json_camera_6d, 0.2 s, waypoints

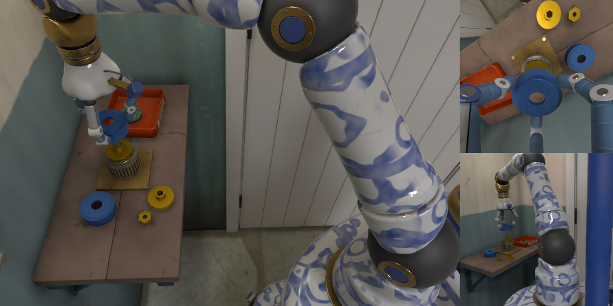R -221 -56 663, 0 62 78, -85 42 -33, 59, tips 0 -37 146, 33 19 146, -33 19 146. Base. Camera 632, 1 -62 -78
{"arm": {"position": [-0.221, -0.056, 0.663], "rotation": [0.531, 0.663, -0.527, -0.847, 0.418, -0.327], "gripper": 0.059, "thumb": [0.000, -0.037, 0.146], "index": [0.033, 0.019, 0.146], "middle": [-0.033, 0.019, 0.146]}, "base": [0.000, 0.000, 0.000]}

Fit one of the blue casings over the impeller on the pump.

{"arm": {"position": [-0.220, -0.048, 0.672], "rotation": [0.531, 0.663, -0.527, -0.847, 0.418, -0.328], "gripper": 0.045, "thumb": [0.000, -0.022, 0.142], "index": [0.013, 0.008, 0.139], "middle": [-0.013, 0.008, 0.139]}, "base": [0.000, 0.000, 0.000]}
